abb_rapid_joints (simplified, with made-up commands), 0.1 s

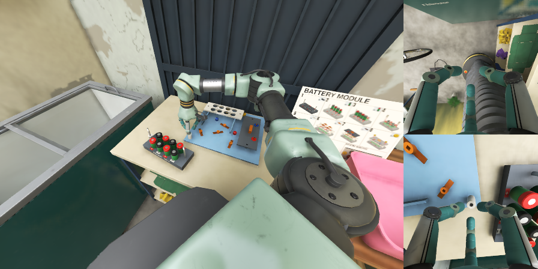R joints 87 49 -93 94 -124 102 114, 522 -299 899, 0 0 -100, 18 98 0, 29, tips 0 -22 146, 19 11 146, -20 11 146. L joints 130 63 -117 119 -106 110 -18, 391 330 1064, -1 0 -100, 83 -56 -1, 39, tips 0 28 147, 24 -14 147, -24 -14 147. Torso joints 357. Base. Head -37 47. Camera 89 -48 1392, 54 -41 -73, -60 -80 0
T_ROB_R: MoveAbsJ [86.9,49.1,-93.3,94.1,-124.3,101.8,113.7], v10, fine, tool0;
T_ROB_R: g_MoveTo 28.5;
T_ROB_R: Set_thumb [0.0,-22.0,146.4];
T_ROB_R: Set_index [19.2,11.3,146.3];
T_ROB_R: Set_middle [-19.5,11.3,146.3];
T_ROB_L: MoveAbsJ [129.7,63.2,-116.6,119.3,-106.2,110.0,-17.9], v10, fine, tool0;
T_ROB_L: g_MoveTo 39.2;
T_ROB_L: Set_thumb [0.0,27.7,146.6];
T_ROB_L: Set_index [23.7,-13.7,146.6];
T_ROB_L: Set_middle [-24.1,-13.7,146.9];
Set_torso [357.3];
Set_base [0.0,0.0,0.0];
Set_head [-37.2,46.9];

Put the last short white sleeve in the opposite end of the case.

T_ROB_R: MoveAbsJ [86.9,48.9,-93.3,93.9,-124.4,101.8,113.8], v10, fine, tool0;
T_ROB_R: g_MoveTo 28.7;
T_ROB_R: Set_thumb [0.0,-22.2,146.4];
T_ROB_R: Set_index [18.8,11.3,145.8];
T_ROB_R: Set_middle [-19.6,11.5,146.2];
T_ROB_L: g_MoveTo 39.1;
T_ROB_L: Set_thumb [0.0,27.2,146.8];
T_ROB_L: Set_index [23.5,-13.7,146.5];
T_ROB_L: Set_middle [-24.0,-13.6,147.0];
Set_base [0.0,0.2,0.0];
Set_head [-37.1,46.9];
